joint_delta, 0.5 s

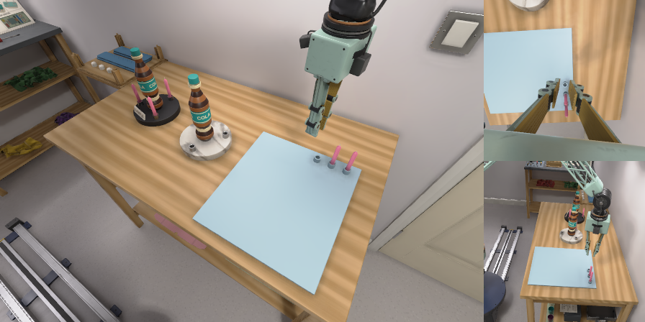R joints 14 46 88 1 46 87, 874 -198 144, 0 1 -100, 98 -19 0, 26. Torso joints 151. Camera 365 -294 567, 53 36 -76, 53 -85 -3

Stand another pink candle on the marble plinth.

R544514467490516463500
